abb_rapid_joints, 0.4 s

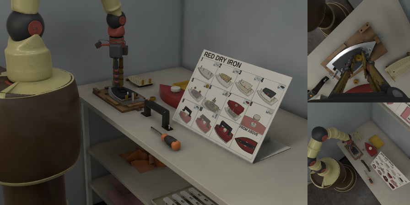R joints -5 7 43 107 1 22 51, 458 36 71, 0 0 -100, 73 69 0, 22. Torso joints 252. Base. Camera -667 -1412 701, 63 68 -37, 74 -68 1
MoveAbsJ [-4.6,7.1,43.5,106.7,0.6,22.4,50.7], vmax, fine, tool0;
g_MoveTo 21.9;
Set_torso [251.7];
Set_base [0.0,0.0,0.0];

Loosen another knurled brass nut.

MoveAbsJ [-4.6,7.2,43.3,106.4,0.6,22.6,-0.1], vmax, fine, tool0;
g_MoveTo 12.6;
